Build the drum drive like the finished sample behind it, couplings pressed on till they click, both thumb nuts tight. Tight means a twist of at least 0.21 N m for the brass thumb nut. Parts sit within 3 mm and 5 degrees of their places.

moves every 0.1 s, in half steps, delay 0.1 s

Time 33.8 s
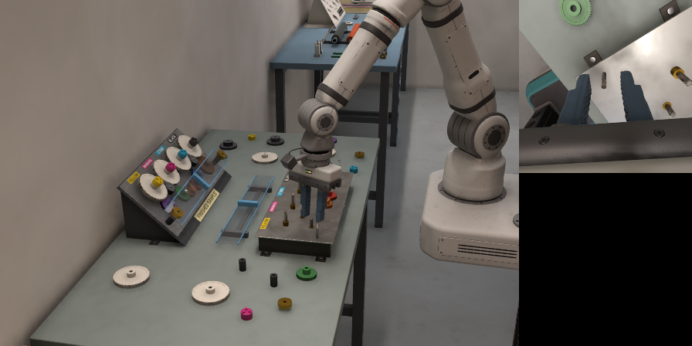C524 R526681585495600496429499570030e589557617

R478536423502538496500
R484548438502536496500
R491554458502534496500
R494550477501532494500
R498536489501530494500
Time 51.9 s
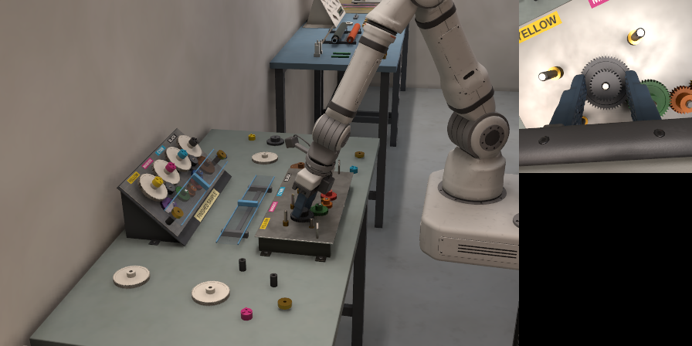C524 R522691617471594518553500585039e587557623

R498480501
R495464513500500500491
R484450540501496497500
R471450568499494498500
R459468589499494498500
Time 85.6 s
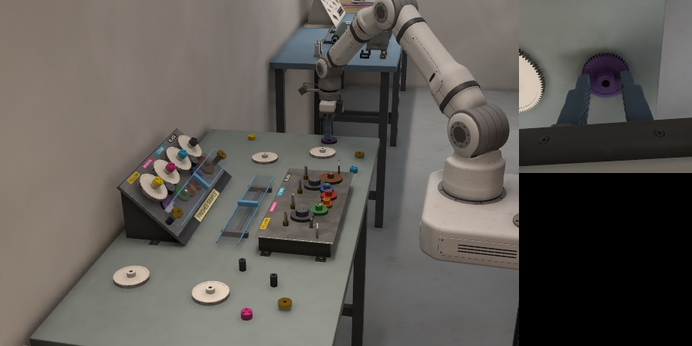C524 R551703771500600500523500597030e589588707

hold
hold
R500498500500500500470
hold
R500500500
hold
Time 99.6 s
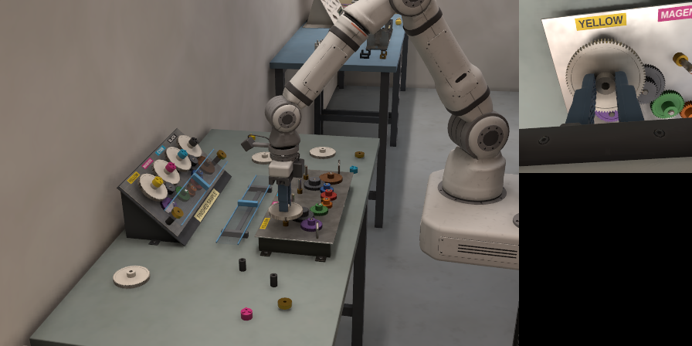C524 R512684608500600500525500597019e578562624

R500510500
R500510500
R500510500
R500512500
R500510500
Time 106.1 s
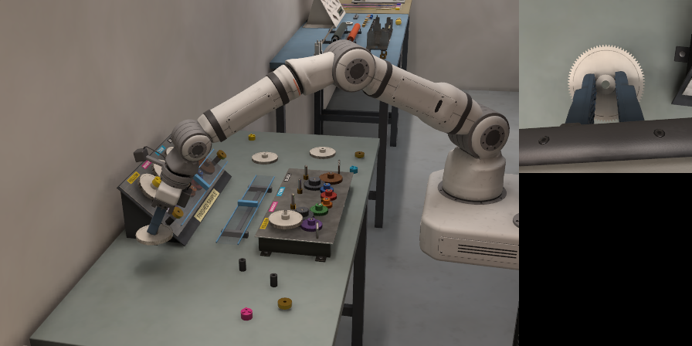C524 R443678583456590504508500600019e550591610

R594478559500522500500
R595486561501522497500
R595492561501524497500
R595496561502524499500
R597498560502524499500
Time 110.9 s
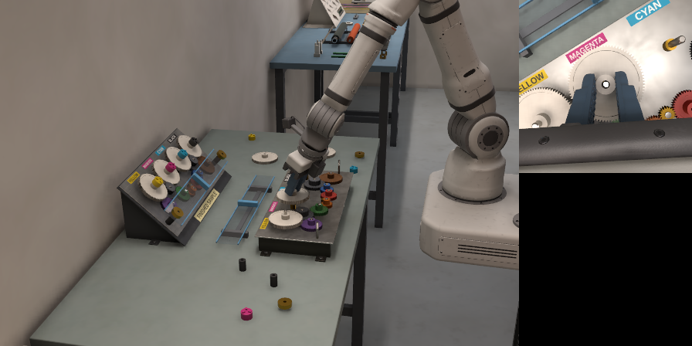C524 R516683630467590528563499577019e590555627

R500512500
R500512500
R500510500
R500510500
R500512500
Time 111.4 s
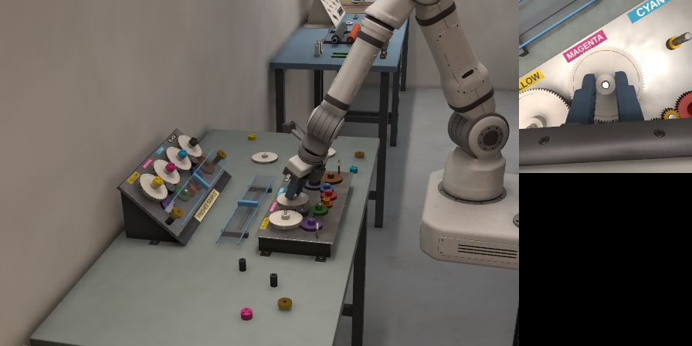C524 R517686630467590528564499577019e587556626

R500510500
R500506500
hold
hold
R501502502500500500510
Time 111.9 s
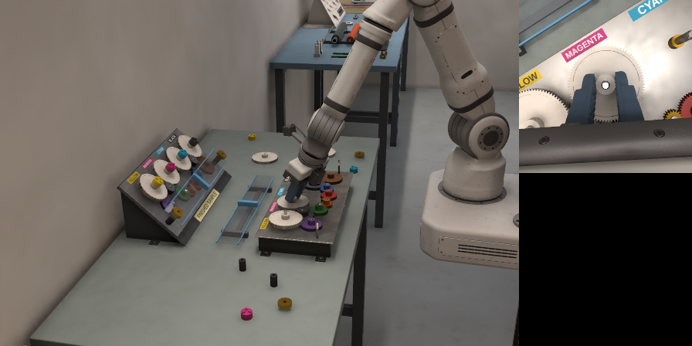C524 R517688630467590528564500577019e586557626

R501502502500500500508
hold
hold
R500492500
R500478500
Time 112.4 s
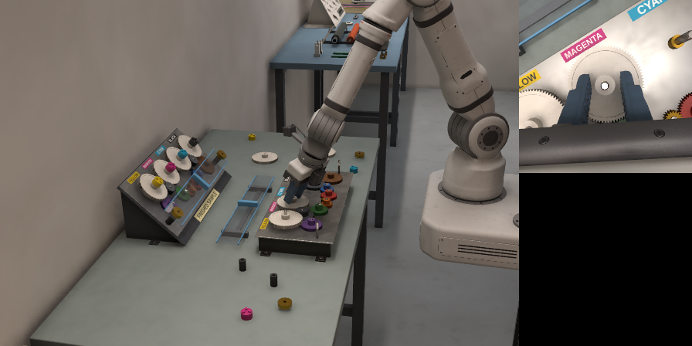C524 R517688630467590528564500577029e587557626

R497464517499498498503
R493456543497494495500
R488464571495492493500
R486482592494490492500
R484496603494490492500
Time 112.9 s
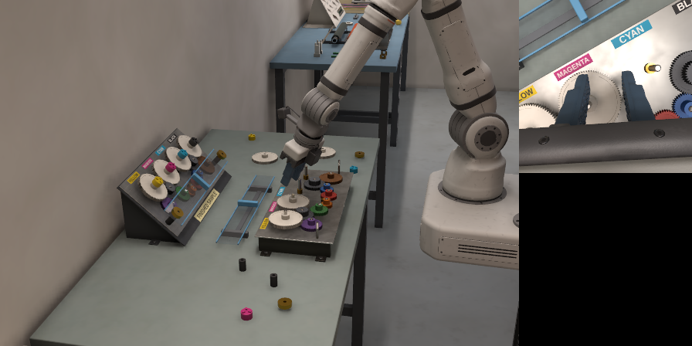C524 R514679644470592523559499580032e592554634

R481500607494490492500
R483500606494488492500
R483500606493486490500
R483500606495486489500
R483502606495486489500
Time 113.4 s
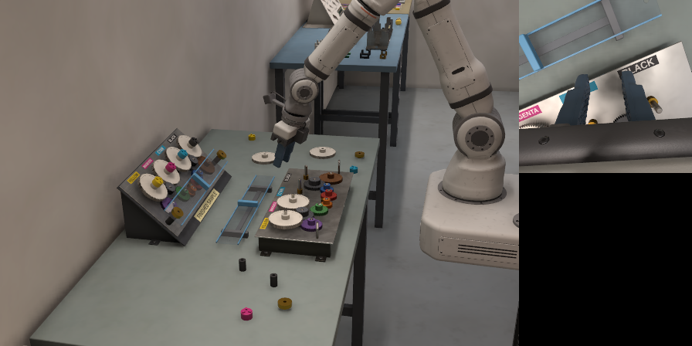C524 R509679675476596514550500587032e587557648

R483502606495486489500
R483502606495486489500
R483502606495486489500
R483504606495488489500
R484508608497488488500
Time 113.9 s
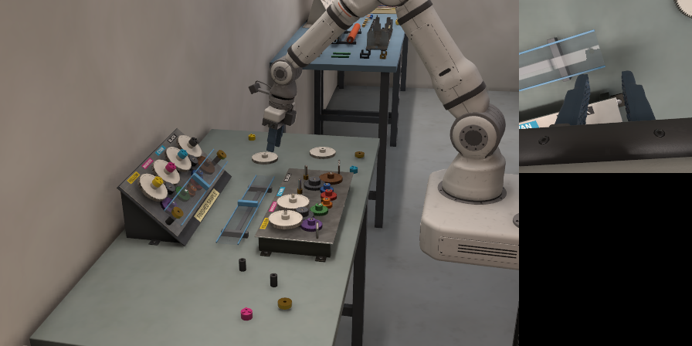C524 R504680701485599506540500592032e579565663

R484512608497488488500
R485518605498488489500
R484526603498488489500
R485536595498488489500
R487550584499490491500
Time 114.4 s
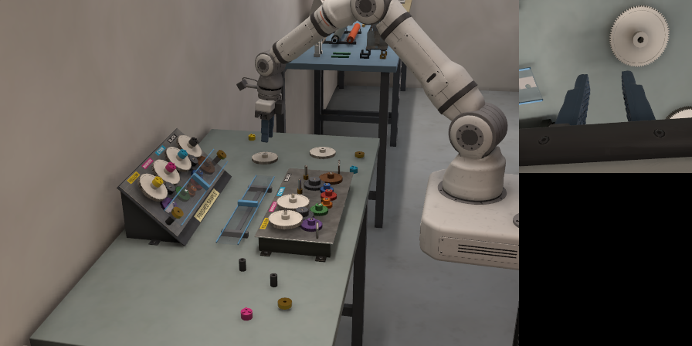C524 R500686729495600502529500596032e569581681

R491552562500492493500
R495544532498492494500
R500528510498494494500
R501512502
hold
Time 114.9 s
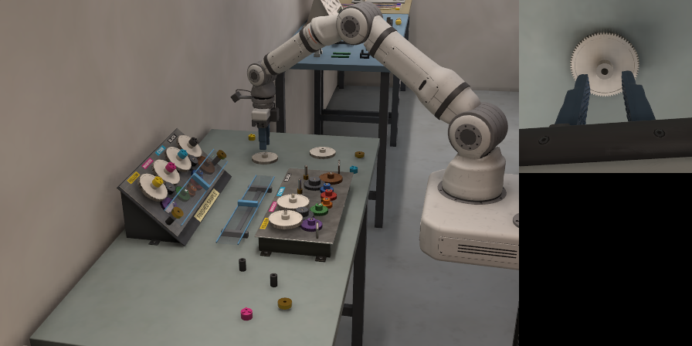C524 R499696737501600500523500597032e563592688

hold
hold
R499514498
R499528498
R499536498
R500532500
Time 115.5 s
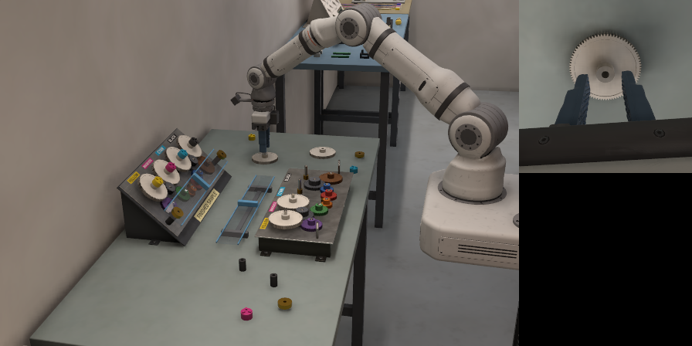C524 R498700737501600500524500597032e562594689

R500518500
R500506500
hold
R502500499500500500468
hold
hold
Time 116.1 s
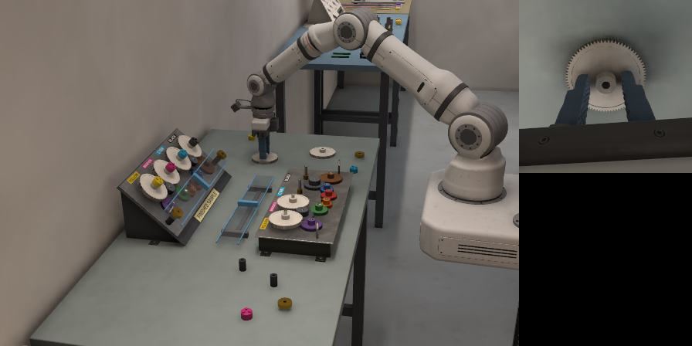C524 R498703737501600500524500597032e562595689

R500498500
hold
hold
hold
hold
R500486500
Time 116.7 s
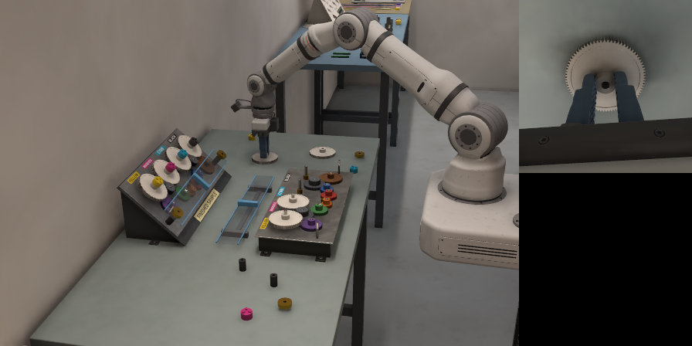C524 R498703737501600500524500597019e562595689

R502470499
R508444487
R514426471
R523422448
R532432430500502500500
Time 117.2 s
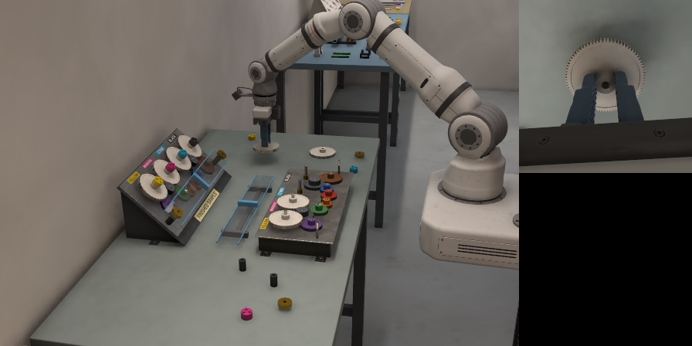C524 R501689731500600501524499597019e567584683

R538448418
R540462410
R542474406
R544480405499502498500
R544486405
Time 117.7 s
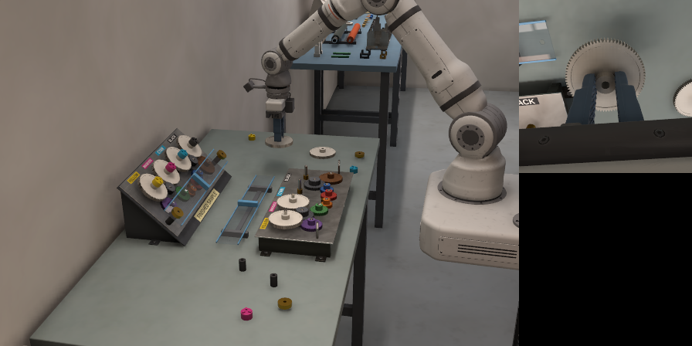C524 R512679707500600501525499597019e578567668

R543490403
R543494403500502500500
R544496405
R542500408
R536504417
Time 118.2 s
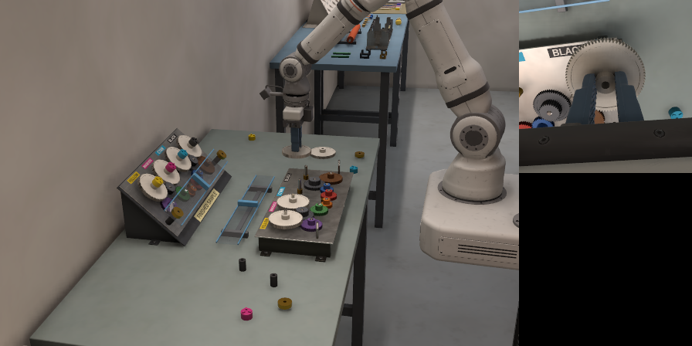C524 R525678680500600501526499596019e588557654

R526512443497502499500
R515514468
R505510489
hold
hold
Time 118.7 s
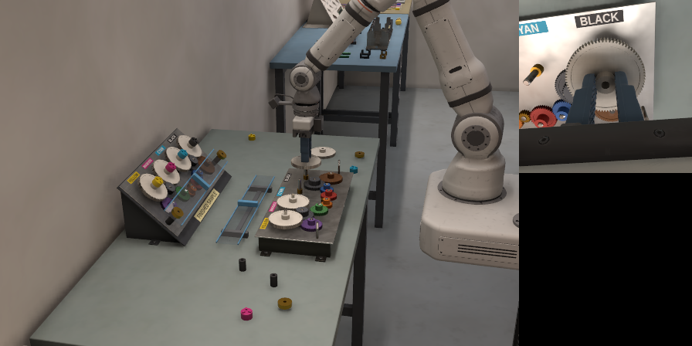C524 R527680674500600500527500596019e590556651

hold
R500502500
R500504500
R500506500
R500508500
R500510500
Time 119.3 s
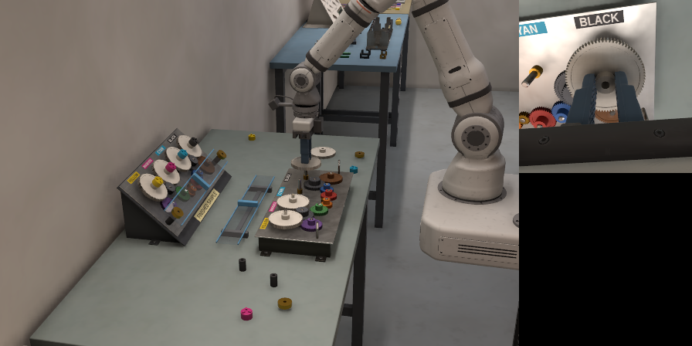C524 R527682674500600500527500596019e589556651

R500510500
R500512500
R500512500
R500512500
R500510500
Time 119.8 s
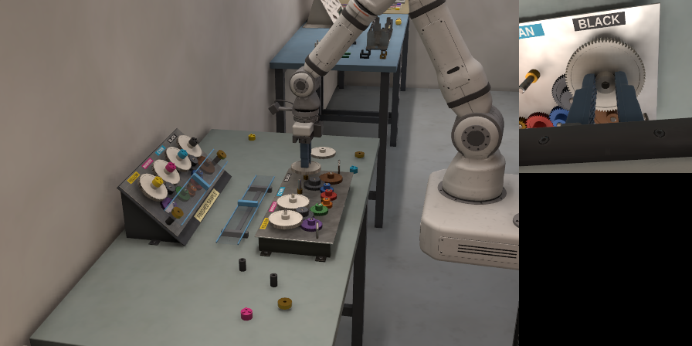C524 R527685674500600500527500596019e587557652

R500510500
R500510500
R500510500
R500510500
R500512500
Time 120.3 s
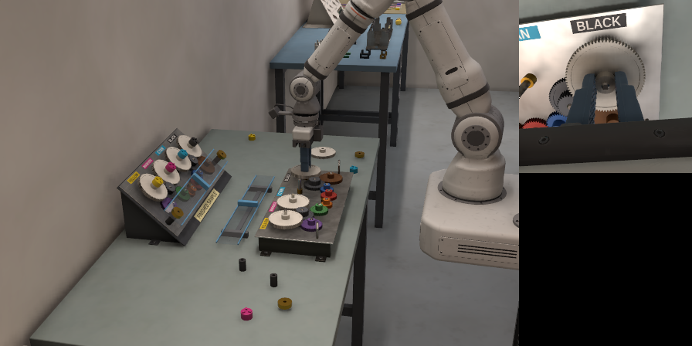C524 R527688674500600500527500596019e585559653

R500508500
hold
hold
R500500500500500500510
R500500500500500500508
hold
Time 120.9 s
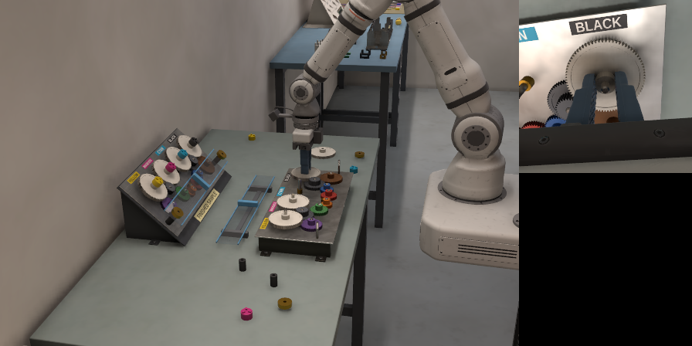C524 R527689674500600500527500596024e584559653

hold
R500496500
R500484500
R503468508500500500506
R510456532
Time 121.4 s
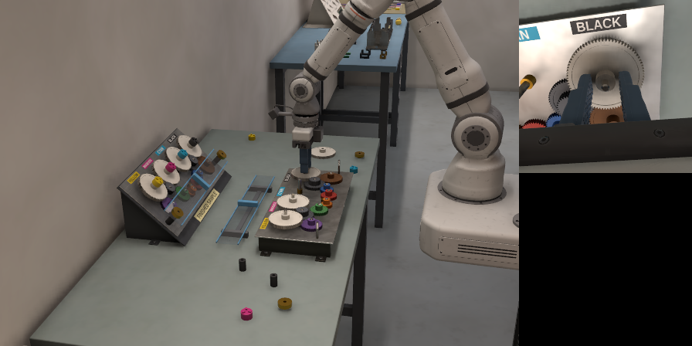C524 R527686674500600500527500596029e586558653

R515456560500498500500
R520474586
R525492600
R526502606
R526504606500498500500
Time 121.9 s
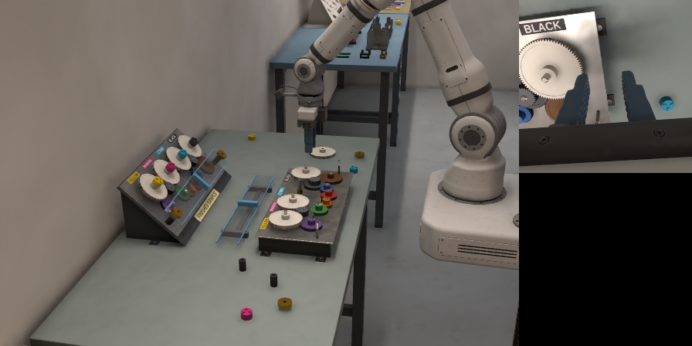C524 R533680699500600500526500597033e591558661

R526506606
R526508606
R526510606502498499500
R525516604
R524522602
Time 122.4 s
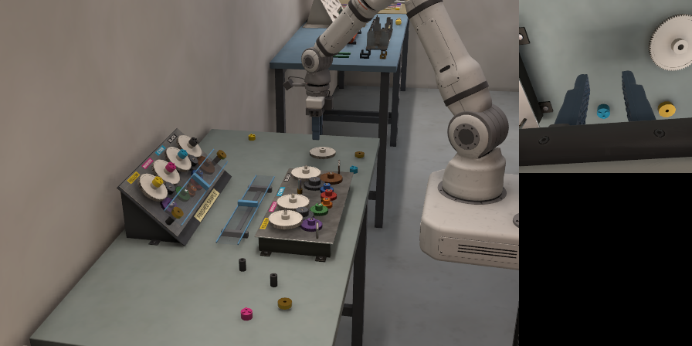C524 R540683728500600500524500597033e590563675

R523532598
R522546585503498501500
R516552566
R509546538
R503532515
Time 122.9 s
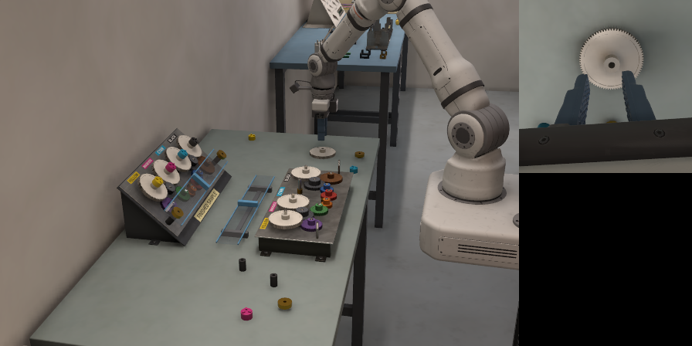C524 R544694745500600500524500597033e588573690

R502516503
R501504502500500500500
hold
hold
R499512498
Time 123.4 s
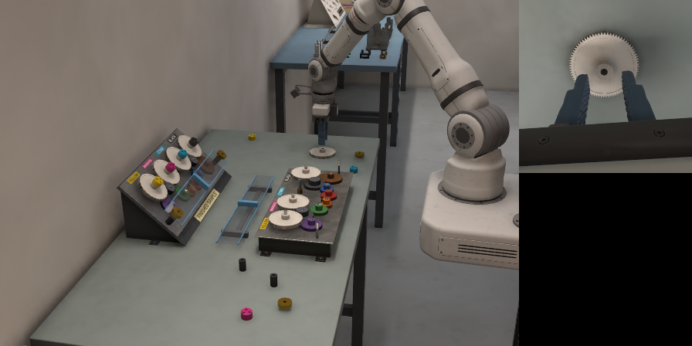C524 R544696745500600500524500597033e587574691

R499526498
R499536498
R499532498
R500518500
hold
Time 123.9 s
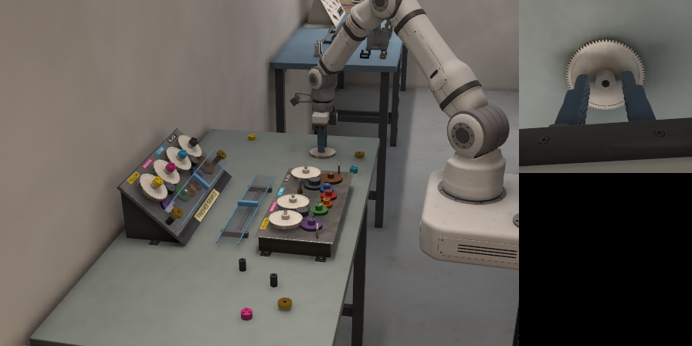C524 R544703745500600500523500597033e585578693

hold
R500500500500500500468
hold
hold
hold
hold
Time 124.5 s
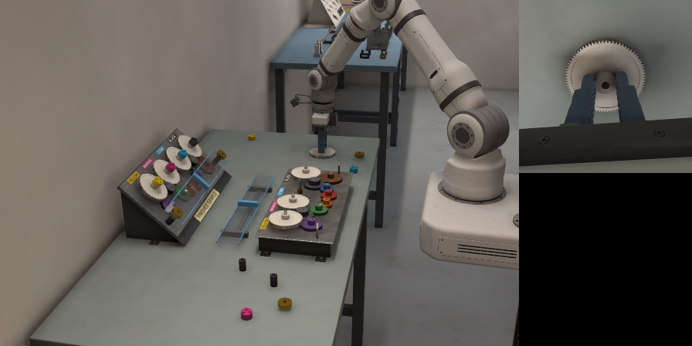C524 R544703745500600500523500597019e585578694

hold
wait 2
R502484499
R499466496
R497440485
R492422471
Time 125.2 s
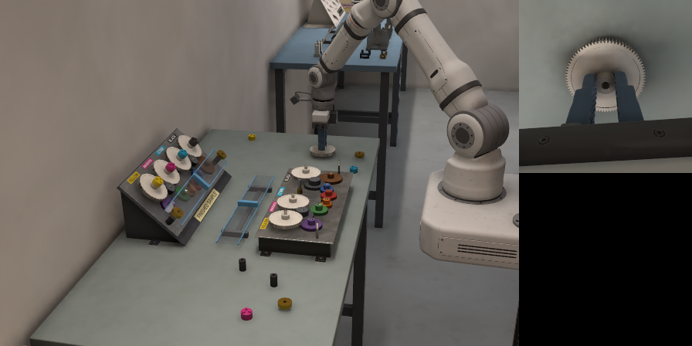C524 R543696744500600500524500597019e587574690

R487418446
R484428424
R478444408
R477458402500502500500
R476470398
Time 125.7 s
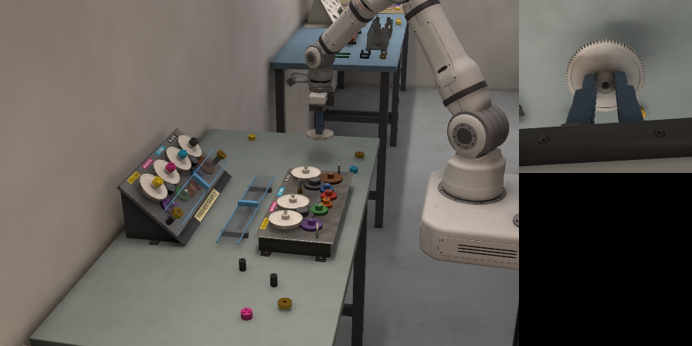C524 R539680726500600501524499597019e592562673

R474480394
R473486393
R474490394
R475494393498502501500
R474498392
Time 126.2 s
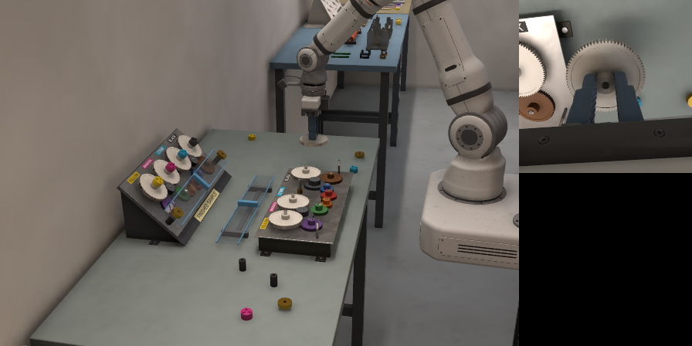C524 R533676698500600501525499597019e593556658

R473498393
R474500394
R474502394
R474504394
R473508397497502499500
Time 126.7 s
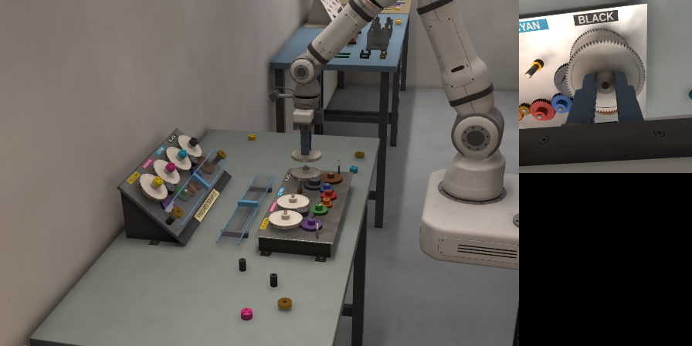C524 R526676669500600501525499597019e592554647

R477514407
R483520436
R492520467
R497514488
hold
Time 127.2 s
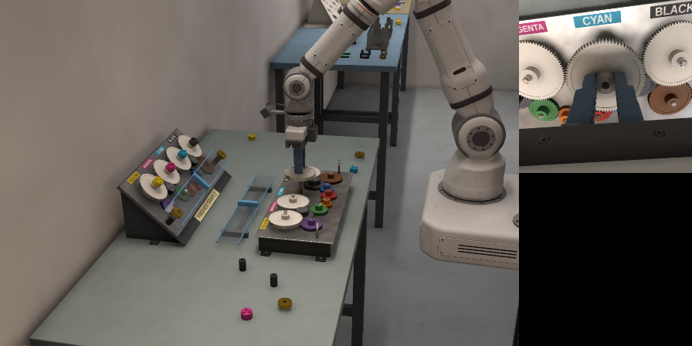C524 R522680652500600500526500597019e588556643

hold
hold
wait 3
R500502500
R500506500
R501510502
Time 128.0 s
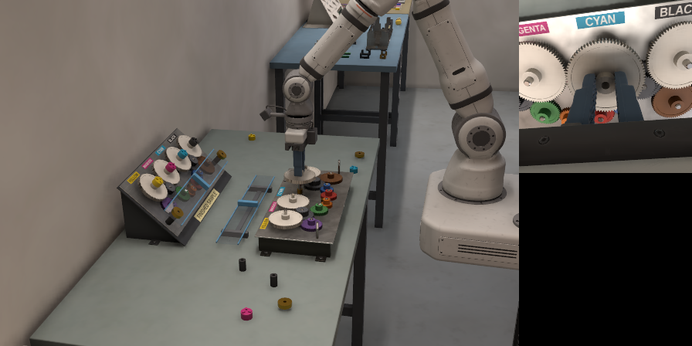C524 R522681652500600500526500597019e587556643

R501510502
R500510500
R500512500
R500512500
R500510500
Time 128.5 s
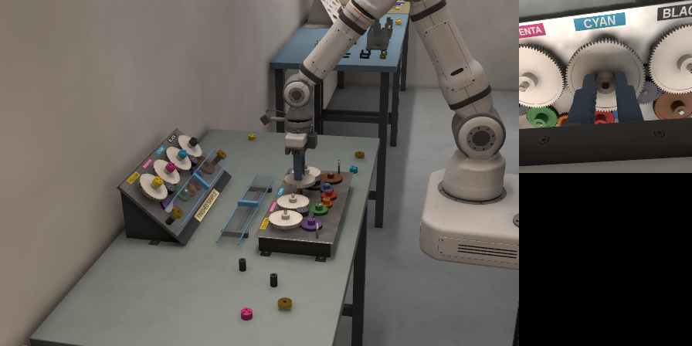C524 R522684652500600500526500597019e585557643

R500510500
R500510500
R500510500
R500510500
R500512500
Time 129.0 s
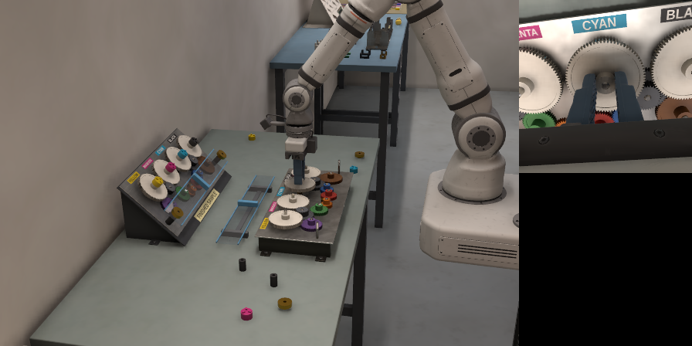C524 R522687652500600500526500597019e583558643

R500512500
R500508500
hold
hold
R500500500500500500510
R500500500500500500509
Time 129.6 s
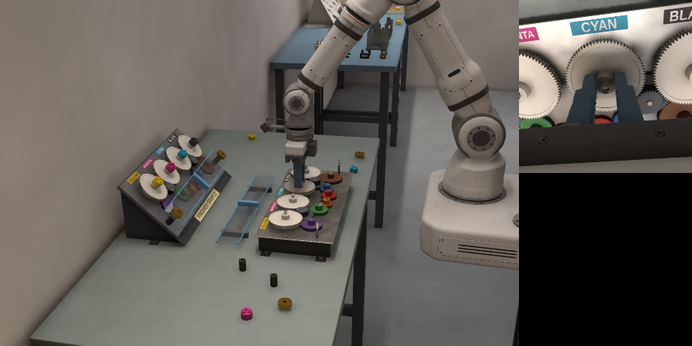C524 R522689652500600500526500597019e582559644

hold
hold
hold
hold
R500496500
R500484500501500502500
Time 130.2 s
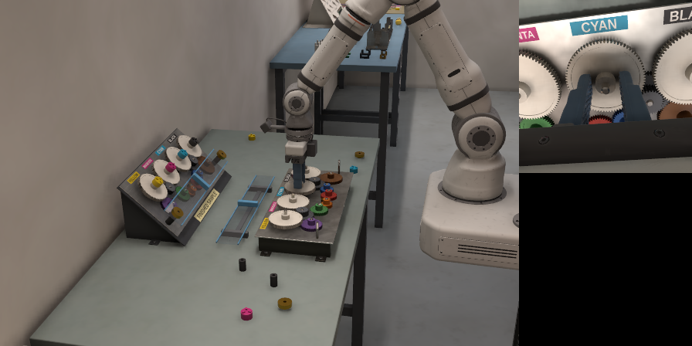C524 R522689652500600500526500597028e582559644

R496468508501500502509
R478456527502498503500
R457454551502498506500
R444464570502496506500
R436476580503496508500
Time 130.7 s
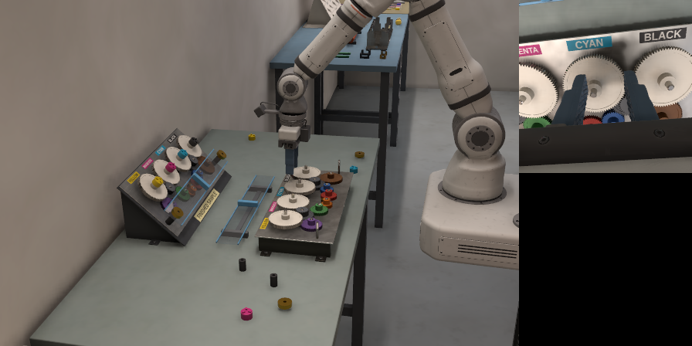C524 R514679661496600501525500597037e584558646

R431484584502496511500
R430490585502496511500
R430492585502496511500
R430494585503496512500
R431496584503496512500
